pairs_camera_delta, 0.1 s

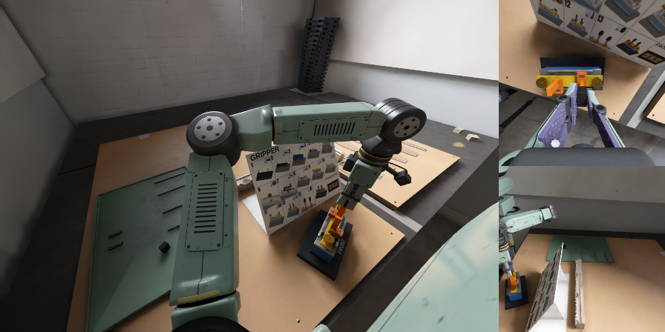R 287 97 496, -1 78 63, 61 -49 62, 15. Base. Camera 577, 0 -79 -62

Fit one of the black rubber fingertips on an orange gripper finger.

position x=+0 y=+8 z=+6 grip=-8
